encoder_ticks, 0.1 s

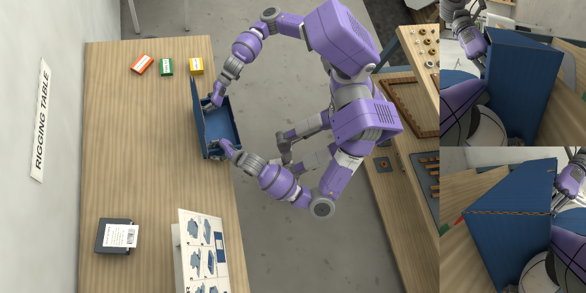R joints 72 52 -64 110 49 -32 -50, 562 -110 888, 78 -2 -63, -1 100 -4, 4, tips 14 36 123, 21 54 124, 5 55 125, -12 56 121. L joints 46 39 -26 112 58 -50 -71, 546 122 894, 73 -3 -68, -1 100 -6, 6, tips 16 -37 123, 21 -58 124, 4 -57 125, -12 -57 122. Torso joints 425. Base. Camera 647 596 2108, -10 -38 -92, -99 12 6
2862,2637,1325,3297,2601,1689,1478,4,14,36,123,21,54,124,5,55,125,-12,56,121,2575,2494,1747,3322,2710,1479,1235,6,16,-37,123,21,-58,124,4,-57,125,-12,-57,122,425,0,0,2048

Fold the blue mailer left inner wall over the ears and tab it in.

2849,2633,1324,3287,2582,1709,1474,0,18,64,110,20,41,118,5,45,120,-12,54,120,2535,2448,1735,3362,2489,1475,1321,0,16,-56,115,20,-50,122,5,-50,122,-12,-53,120,424,0,0,2048
